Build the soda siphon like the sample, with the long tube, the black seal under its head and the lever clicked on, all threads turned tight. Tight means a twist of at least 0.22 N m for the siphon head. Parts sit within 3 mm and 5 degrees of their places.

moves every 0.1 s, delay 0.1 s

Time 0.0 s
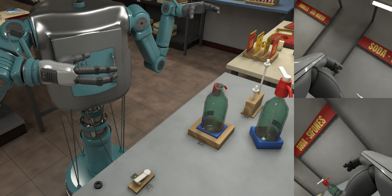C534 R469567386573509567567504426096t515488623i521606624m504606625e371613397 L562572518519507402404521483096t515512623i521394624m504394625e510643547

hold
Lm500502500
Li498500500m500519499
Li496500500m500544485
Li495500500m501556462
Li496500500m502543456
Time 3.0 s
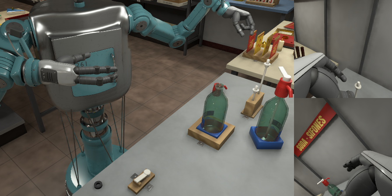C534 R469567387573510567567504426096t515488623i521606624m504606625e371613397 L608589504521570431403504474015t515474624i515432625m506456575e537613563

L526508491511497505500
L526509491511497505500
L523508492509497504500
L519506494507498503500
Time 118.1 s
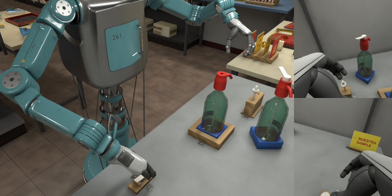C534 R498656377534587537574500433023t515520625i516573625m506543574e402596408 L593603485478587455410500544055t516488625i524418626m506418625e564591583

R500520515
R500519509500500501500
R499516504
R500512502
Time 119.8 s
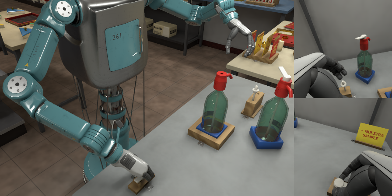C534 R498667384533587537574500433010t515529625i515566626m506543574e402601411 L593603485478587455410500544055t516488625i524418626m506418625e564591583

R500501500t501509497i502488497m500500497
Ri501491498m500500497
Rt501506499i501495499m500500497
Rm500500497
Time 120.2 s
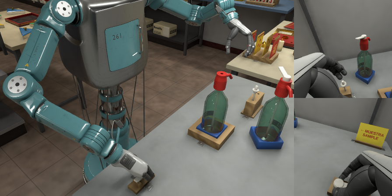C534 R498667384533587537574500433009t515529624i515563625m506543571e402601411 L593603485478587455410500544055t516488625i524418626m506418625e564591583

R500496500m500500497
R500489500m500500497
R501479501
R502472501
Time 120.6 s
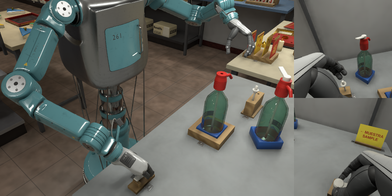C534 R498664384533587537574501433010t515529625i515564626m506544568e402600411 L593603485478587455410500544055t516488625i524418626m506418625e564591583

R509466506500501500500
R518461514500503500500
R525458520501504500500
R527457521501505500500t501507498i501493498m500501498
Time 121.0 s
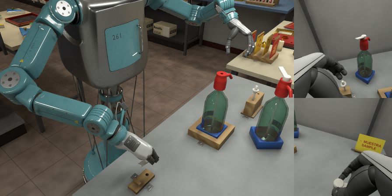C534 R503649388534587536572500431010t515529625i515564626m506544567e400596408 L593603485478587455410500544055t516488625i524418626m506418625e564591583

R528457522501505500500t501508498i501492498
R528457522501505500500t501510497i501490497m500500497
R528457522501504500500t501511497i501489497m500500498
R528457522500504500500t501512497m500501498
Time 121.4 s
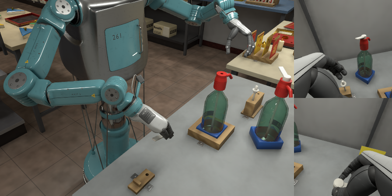C534 R515631396536587534567501426009t516529624i515564626m506544565e407597407 L593603485478587455410500544055t516488625i524418626m506418625e564591583

R528457522500504500500i502488497
R529457523500505500500
R529457523501505500500m500500499
R529458523501505500500t500510497i501489497e545488499
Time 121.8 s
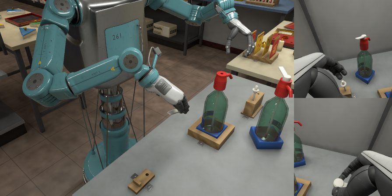C534 R527613406539586532562501421010t516530624i515563626m506545563e422596405 L593603485478587455410500544055t516488625i524418626m506418625e564591583

R530461524500505500500t501511497i502488497e547485501
R532463525500505500500t501512496i502488496
R535468528501505500500
R539474530501506500500
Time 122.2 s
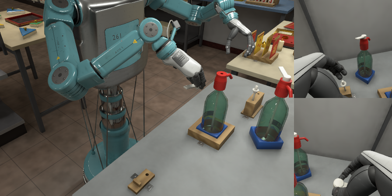C534 R541596415541586530556502417009t515530624i516563626m506545563e442591406 L593603485478587455410500544055t516488625i524418626m506418625e564591583

R540485531500507500500
R539496531500506500500
R533502526500505500500
R523504518500504500500t501510497i501489497
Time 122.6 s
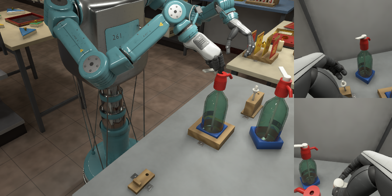C534 R557591428543586527548503412009t515530624i516563625m506545562e462586414 L593603485478587455410500544055t516488625i524418626m506418625e564591583

R513502510t501509498i501491498
R505501504500501500500t501506499i501494499
Ri501495499m500500502
Rm500499502
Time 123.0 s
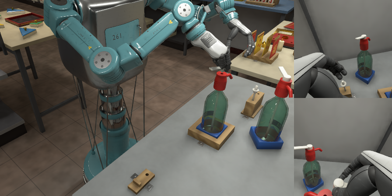C534 R562592431543587525545503411010t516529624i515564626m506545562e469585419 L593603485478587455410500544055t516488625i524418626m506418625e564591583

Rt500506499m500499503
hold
R501502504500500499500e500499499
R503504509499499499500
R504505514498499498500
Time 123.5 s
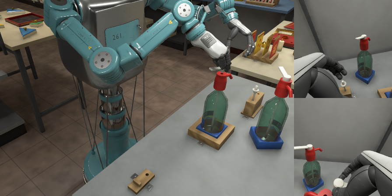C534 R562593432544586525545503411010t515529624i515564626m506544565e469585419 L593603485478587455410500544055t516488625i524418626m506418625e564591583

R505506517498499498500
R504507514499499498500
R502507508499499499500
R501506503
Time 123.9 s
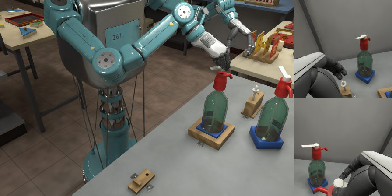C534 R564595438546586524547500412010t515529624i515564626m506544565e470587421 L593603485478587455410500544055t516488625i524418626m506418625e564591583

R501504501
R500504500
R500505500
R500505499
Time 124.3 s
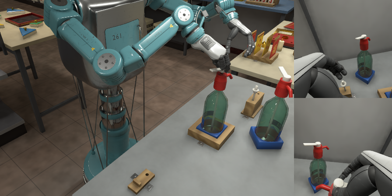C534 R565597439546586524547499412010t515529624i515564626m506544565e470588422 L593603485478587455410500544055t516488625i524418626m506418625e564591583

R500504499
R500503500
hold
hold
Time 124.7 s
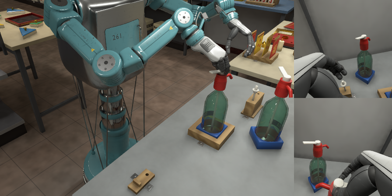C534 R565599439546586524547499412010t515529624i515564626m506544565e470589422 L593603485478587455410500544055t516488625i524418626m506418625e564591583

hold
R500499500t500503499i500497499
Rt500499500i500499500
Ri500501500
Rt500498500i500502500
Rt500498500i500502500
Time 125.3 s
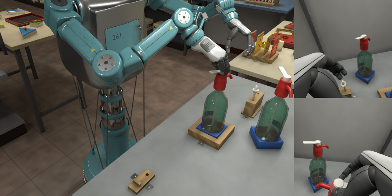C534 R565599439546586524547499412011t515528624i515565626m506544565e470589422 L593603485478587455410500544055t516488625i524418626m506418625e564591583

Rt500497500i500503500
R500494500t500492500i500508500m500500502
R500488499500499500500t500494500
R503486497501495500500i500505499m500498504
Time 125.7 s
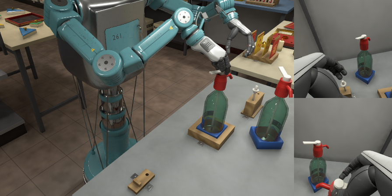C534 R565598439546586524547499412017t515525624i515569626m506544566e470588422 L593603485478587455410500544055t516488625i524418626m506418625e564592583

R507489493501491499500m500500506
R510493490501486499500m500500506
R510498488501484499500
R508502491501487499500m500500502
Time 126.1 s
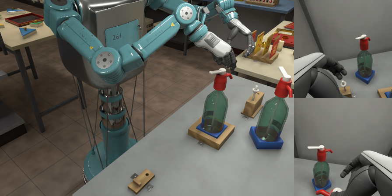C534 R567593436543585530558500418023t515521624i515574625m506543572e470585420 L593603485478587455410500544055t516488625i524418626m506418625e564591583

R506504494501492499500i500499500
R503504497501496499500
hold
hold
